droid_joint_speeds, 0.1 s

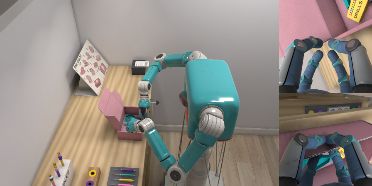R joints 50 48 -64 113 74 -62 24, 380 -94 909, 2 48 -88, 71 62 35, 2, tips 0 -8 121, 8 0 122, 0 7 122, -5 0 122. L joints 24 19 -26 121 32 -75 49, 466 65 1002, 56 -58 -59, -80 -20 -57, 16, tips 0 15 123, 15 0 123, 0 -15 123, -14 0 123. Torso joints 514. Base. Camera 268 1186 2196, 8 -76 -64, -100 -6 -5

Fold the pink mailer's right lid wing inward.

[0.00, 0.00, 0.00, 0.00, 0.01, 0.00, -0.01, 1.00, 0.000, 0.000, 0.000, 0.000, 0.000, 0.000, 0.000, 0.000, 0.000, 0.000, 0.000, 0.000, -0.03, 0.18, 0.08, 0.11, 0.30, -0.03, -0.20, 0.88, 0.000, 0.000, 0.000, 0.000, 0.000, 0.000, 0.000, 0.000, 0.000, 0.000, 0.000, 0.000, 0.000, 0.000, 0.000, 0.00]
